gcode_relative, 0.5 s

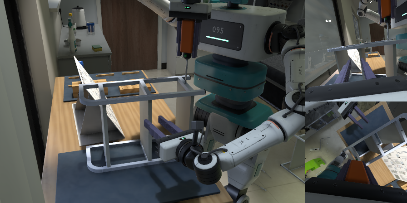R 305 -7 403, 2 0 -100, 37 -93 1, 42. L 510 50 232, -23 -97 0, -97 23 -1, 40. Base. Camera 1042 621 675, -61 -67 -43, -74 68 0

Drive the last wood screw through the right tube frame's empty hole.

T1 G91 G1 X0.4 Y0.7 Z-1.7 A0.0 B0.0 C0.0 S31.8
